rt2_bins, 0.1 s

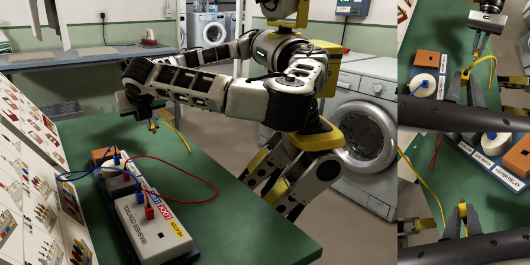R 471 53 84, -24 68 -69, 94 -1 -34, 13. L 488 201 178, 11 -72 -68, -96 -25 11, 13. Base. Camera 399 952 461, -8 -91 -41, -100 9 -1

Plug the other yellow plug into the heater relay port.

0 131 129 131 121 139 109 255 125 141 130 116 123 122 255 128 128 128
